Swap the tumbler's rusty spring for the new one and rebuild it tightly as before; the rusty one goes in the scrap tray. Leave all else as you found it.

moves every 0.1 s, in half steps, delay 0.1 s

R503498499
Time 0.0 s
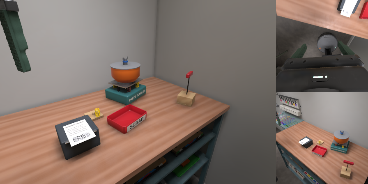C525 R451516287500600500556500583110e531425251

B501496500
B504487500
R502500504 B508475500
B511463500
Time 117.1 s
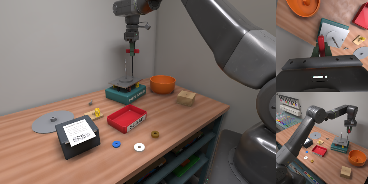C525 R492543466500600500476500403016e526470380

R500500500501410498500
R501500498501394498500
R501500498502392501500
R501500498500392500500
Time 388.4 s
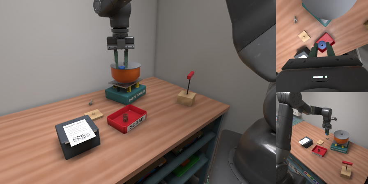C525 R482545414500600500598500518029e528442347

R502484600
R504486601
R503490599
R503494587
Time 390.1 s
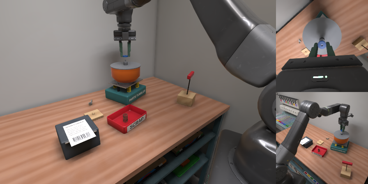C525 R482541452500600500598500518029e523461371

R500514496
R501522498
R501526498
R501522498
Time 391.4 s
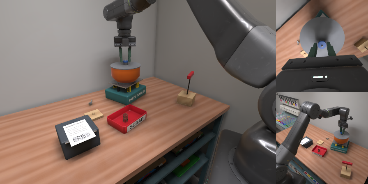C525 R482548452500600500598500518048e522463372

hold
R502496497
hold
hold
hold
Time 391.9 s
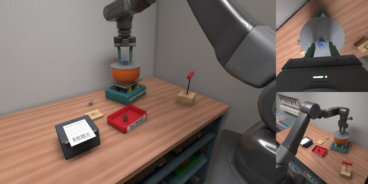C525 R482548451500600500598500518048e522463372

R501470498500500500497
R496442495
R474436481
R448450466
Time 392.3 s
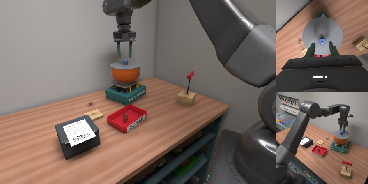C525 R480539450500600500598500518045e522461370

R426480456
R418510451
R418534451
R423548454
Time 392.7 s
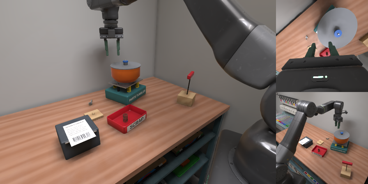C525 R465539442500600500598500518045e516462366

R430560458
R435566461
R440574464
R447580468
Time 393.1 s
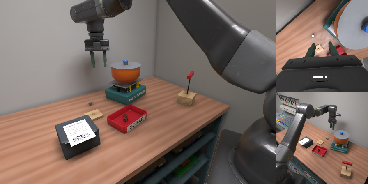C525 R448555432501600500598499518045e504471363

R454586471
R459590474
R466594478
R473594482
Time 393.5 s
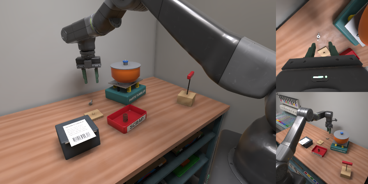C525 R439573427501600500598499518045e498480362

R483584490
R491568495
R498538496
R502510497
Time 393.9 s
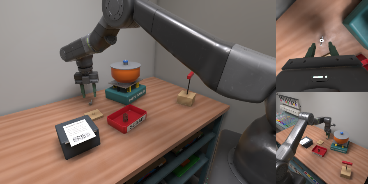C525 R435590425501600500598500518045e492491364

hold
hold
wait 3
R502498501
hold
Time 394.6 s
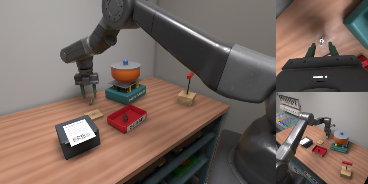C525 R435590425500600500598500518045e492491364

hold
hold
R501516498500528500500
R501538498500552500500
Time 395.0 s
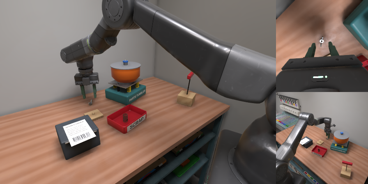C525 R435592425500600500600500510045e492492364

R499548497500540500500
R501542498502516501460
R501524498502504501460
R501506498500500500460
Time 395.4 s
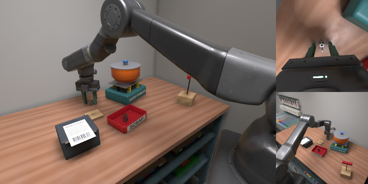C525 R435600425500600500600500491045e491497365

R501498498
R501498498500500500466
hold
hold
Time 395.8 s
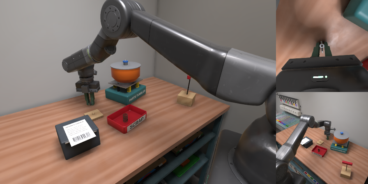C525 R435601425500600500600500491016e490498365

hold
R503474499
R503446499500498500500
R506420501500494500500
R510408503500492500500
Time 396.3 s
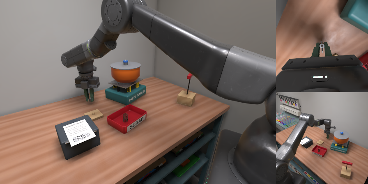C525 R436591425500600500600500493016e492491364

R517400507500492500500
R522398510500492500500
R531400515500492500500
R537404519500490500500
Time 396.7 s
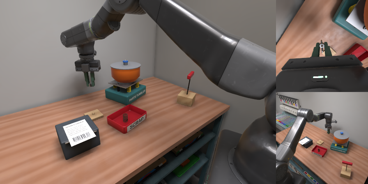C525 R440569428500600500600500500016e499478362

R544408523500490500500
R554414526500492500500
R561422530498492499500
R567430536498490499500
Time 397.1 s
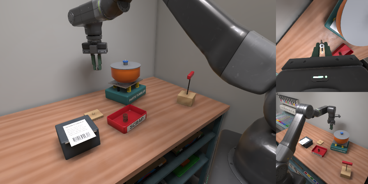C525 R452550434500600500600500507016e507468363

R576442541500490500500
R583454545500492500500
R587470545501492498500
R587486545501490498500
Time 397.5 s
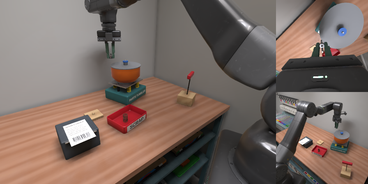C525 R469540444500600500599500514016e517462367

R577498542500492500500
R562506533500494500500
R535506515
R511500501
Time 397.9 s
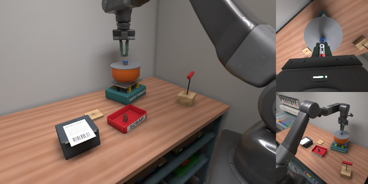C525 R482541452500600499598500519016e523461371

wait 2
R501498498
hold
R501502498
R499510497
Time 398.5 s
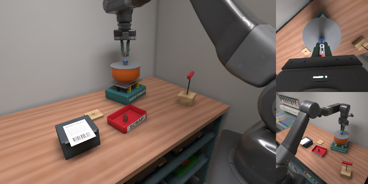C525 R483540452500600500598500519016e523461371

R499518497
R500522496
R502518497
hold
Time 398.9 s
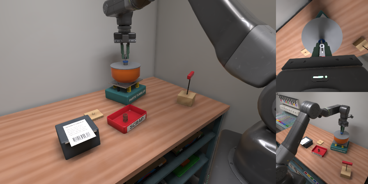C525 R482544452500600500598500519016e523462371

hold
R501498498500546500500
R501498498500590500500
R501498498502604501500
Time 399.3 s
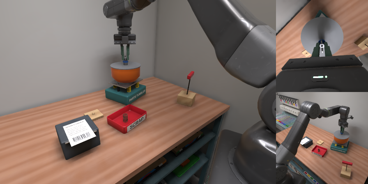C525 R482545452500600500600500504016e523463372

R501498498500606500500
R501498498500606500500
R501498498500598500529
R501498498500560500500
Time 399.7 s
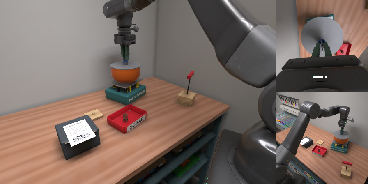C525 R482545452500600500566500425016e523463372

R503498499500522500500
hold
hold
R500498496
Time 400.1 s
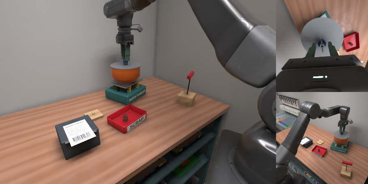C525 R483545452500600499551500414045e523463372

R496498495501498498500
R473498499503490499500
R452498503502484501500
R454500513500480500500
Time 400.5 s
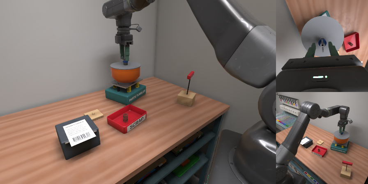C525 R479545452500600500555500416045e520466372

R468498523500480500500
R490498533499480502500
R511498536500480500500
R529498530502482501500
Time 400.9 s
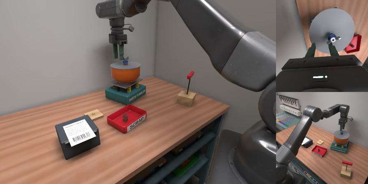C525 R473545458500600499567499426045e517475378

R539498516502480501500
R542498494500480500500
R532498472500480500500
R513498457500480500500
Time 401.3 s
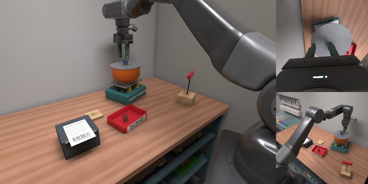C525 R480546461500600500576500435044e520472378

R496498447501480498500
R475498451501480498500
R462498462500482500500
R456498484500482500500
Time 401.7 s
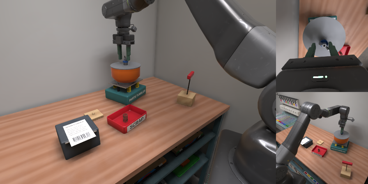C525 R479546451500600500586500449045e520464371

R460498505500480500500
R474498525499480502500
R490500538499480502500
R511500541500480500500
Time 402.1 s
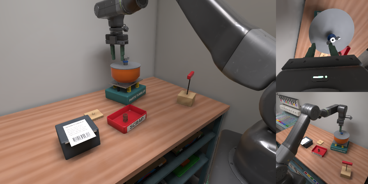C525 R472546453500600500593500463045e516472375

R528498532502482501500
R540496511502482501500
R541496489500480500500
R531496467500480500500
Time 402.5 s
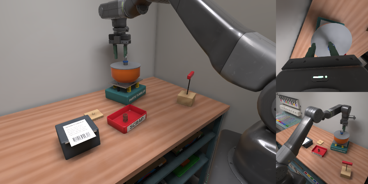C525 R477546458500600500597500477044e520470376

R519498451500480500500
R500498444501480498500
R480498450501480498500
R466498467500482500500
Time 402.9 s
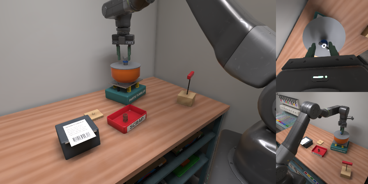C525 R480546449500600500600500492045e521461369

R460498489500482500500
R465500510500480500500
R472500528500480500500
R492500539499480502500
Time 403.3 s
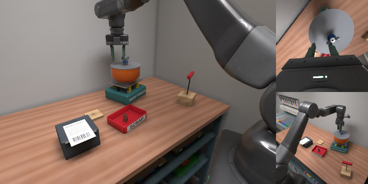C525 R472546448500600500600500507045e517467371

R511498541499480502500
R528498528502480501500
R539498508502482501500
R542496483500482500500
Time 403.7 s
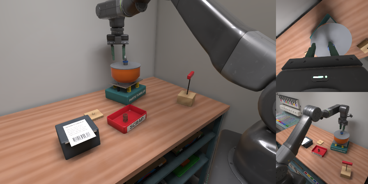C525 R475546455500600500598500522044e519469375

R537498464500480500500
R522498450500480500500
R506498446501480498500
R482498455501480498500
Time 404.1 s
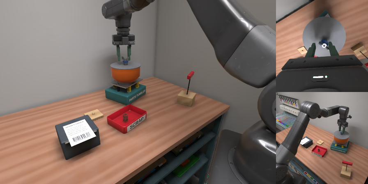C525 R481546448500600500593500536045e523459368

R467498472500482500500
R462498494500482500500
R463498513500480500500
R474498529500480500500
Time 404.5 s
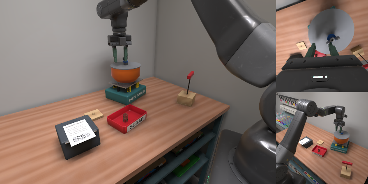C525 R476546444500600500588500548045e520460367

R491498541499480502500
R513500537499480502500
R533500523502480501500
R545498502502480501500
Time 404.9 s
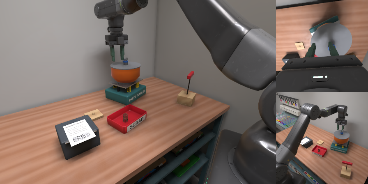C525 R474546452500600499578500563044e518467373

R548496488502480501500
R535498490501474498500
R521498500501464498500
R508500502500444500500
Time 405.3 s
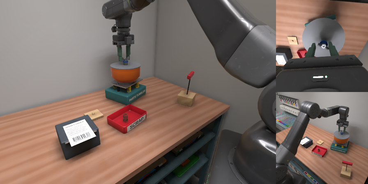C525 R482546451500600500564500576045e523463371

R503498499500424500500
R499498497500416500500
R499498497500420500500
R502498497500450500500
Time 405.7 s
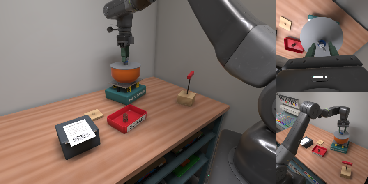C525 R482546452500600500513500599045e523463372

hold
hold
R499498497501500498460
R499498497500500500460
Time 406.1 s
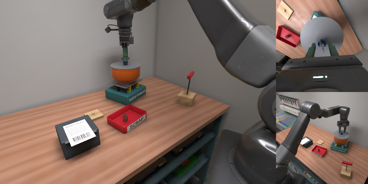C525 R483546452500600500499500600045e523463372

R499498497500500500460
R501498498500500500466
R501498498
hold
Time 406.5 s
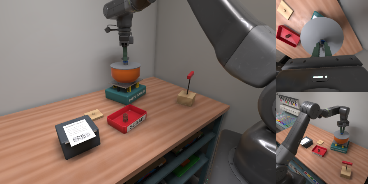C525 R482546452500600500498500600015e523463372

R501498498502508501500
R501498498502542501500
R501498498502578501500
R501498498502594501500
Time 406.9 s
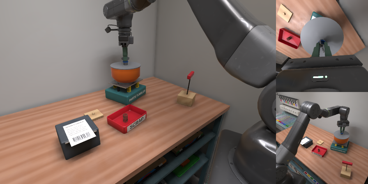C525 R482546452500600500521500598015e523463372

R501498498500596500500
R501498498500596500500
R501498498500598500500
R501498498500598500500
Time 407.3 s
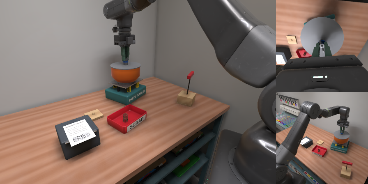C525 R482546452500600500581500558015e523463372

R501498498500596500500
R501498498500596500500
R501498498500598500500
R501498498500598500500
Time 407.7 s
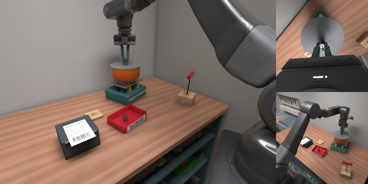C525 R482546452500600500599500488015e523463372

R501498498500590500500
R501498498500556500500
R501498498500522500500
hold
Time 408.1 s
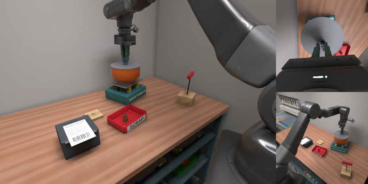C525 R482546452500600500581500442015e523463372

hold
R502498497500502500530
hold
hold
hold
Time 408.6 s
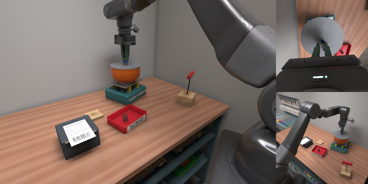C525 R482546452500600500580500440023e523463372

hold
R499498497
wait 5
R500498496
hold
hold
hold
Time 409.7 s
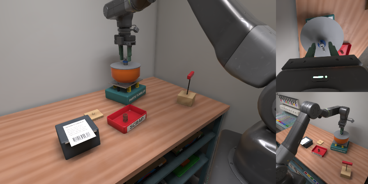C525 R482546451500600500580500439045e523463372

R502474497
R502446497
R501424498
R499418497
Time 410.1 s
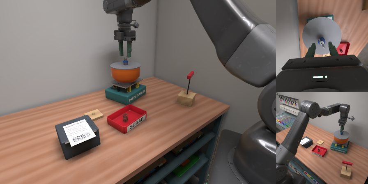C525 R482536451500600500580500439045e524460370

R499424497
R500440496
R502466497
hold
